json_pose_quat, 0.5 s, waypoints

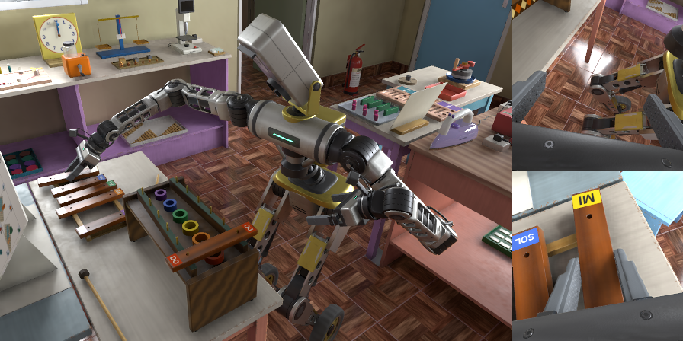R 492 -643 791, 68 -28 -67, -38 -93 1, 37. L 245 239 959, -1 -85 -52, -100 -1 3, 110. Base. Camera 1016 625 1599, -66 -53 -53, -64 77 4
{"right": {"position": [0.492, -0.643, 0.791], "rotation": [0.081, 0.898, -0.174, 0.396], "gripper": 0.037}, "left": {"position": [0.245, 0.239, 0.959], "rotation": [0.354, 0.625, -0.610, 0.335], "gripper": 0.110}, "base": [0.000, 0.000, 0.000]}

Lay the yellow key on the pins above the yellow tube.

{"right": {"position": [0.492, -0.602, 0.861], "rotation": [0.077, 0.897, -0.172, 0.399], "gripper": 0.000}}
